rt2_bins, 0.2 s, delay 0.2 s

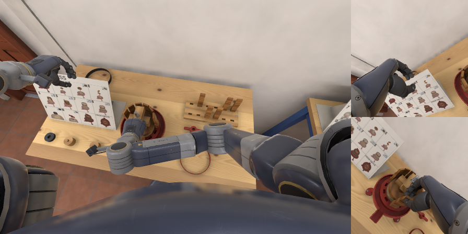R 316 143 233, 11 -2 -99, 99 -2 11, 5, tips 15 37 124, 24 56 126, 7 57 125, -10 43 55, -22 42 51. L 473 341 407, 17 -3 -98, -96 20 -17, 17, tips 15 -31 124, 23 -62 126, 7 -63 125, -10 -40 66, -21 -40 59. Base. Head -5 65. Camera 93 -2 844, 42 -4 -91, -9 -100 0

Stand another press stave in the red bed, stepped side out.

0 128 128 127 128 128 128 255 128 128 128 128 128 128 128 128 128 128 128 128 128 128 128 128 128 128 128 128 128 209 128 128 128 128 128 128 128 128 128 128 128 128 128 128 128 128 128 128 128 128
